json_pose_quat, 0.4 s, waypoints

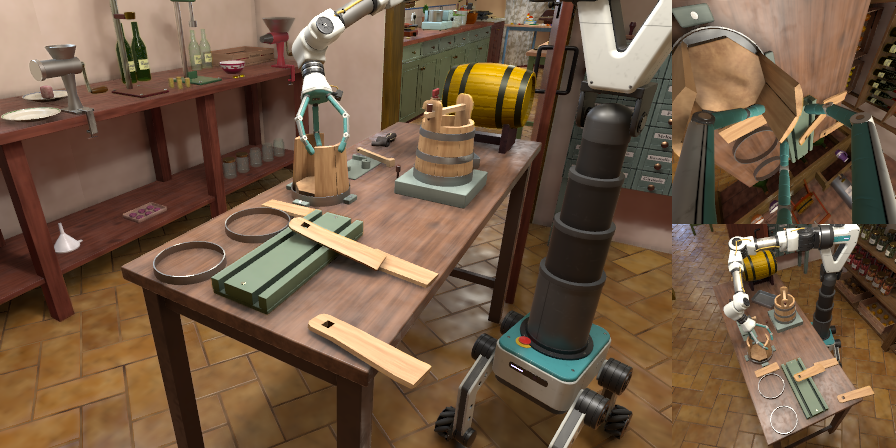R 446 -505 141, 29 53 -80, 39 69 60, 70, tips 0 -40 200, 36 21 200, -36 22 200. Base. Camera 1208 361 517, -61 -66 -45, -73 68 0
{"arm": {"position": [0.446, -0.505, 0.141], "rotation": [0.080, 0.241, 0.917, 0.307], "gripper": 0.070, "thumb": [0.000, -0.040, 0.200], "index": [0.036, 0.021, 0.200], "middle": [-0.036, 0.022, 0.200]}, "base": [0.000, 0.000, 0.000]}

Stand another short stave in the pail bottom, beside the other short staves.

{"arm": {"position": [0.447, -0.504, 0.158], "gripper": 0.068, "index": [0.036, 0.021, 0.199], "middle": [-0.036, 0.021, 0.200]}}
